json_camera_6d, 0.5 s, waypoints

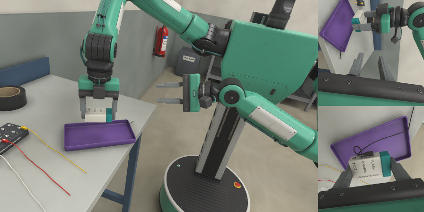R -190 28 631, -15 88 45, 97 4 26, 79. L 6 -41 630, -96 -1 28, -4 -99 -16, 35. Camera 447, 17 -86 -48
{"right": {"position": [-0.190, 0.028, 0.631], "rotation": [-0.211, -0.476, 0.854, 0.965, 0.037, 0.259], "gripper": 0.079}, "left": {"position": [0.006, -0.041, 0.630], "rotation": [-0.278, 0.167, -0.946, -0.042, -0.986, -0.162], "gripper": 0.035}}

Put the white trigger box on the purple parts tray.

{"right": {"position": [-0.196, 0.045, 0.635], "rotation": [-0.349, -0.491, 0.798, 0.923, -0.031, 0.384], "gripper": 0.069}, "left": {"position": [0.006, -0.040, 0.630], "rotation": [-0.278, 0.166, -0.946, -0.040, -0.986, -0.161], "gripper": 0.035}}
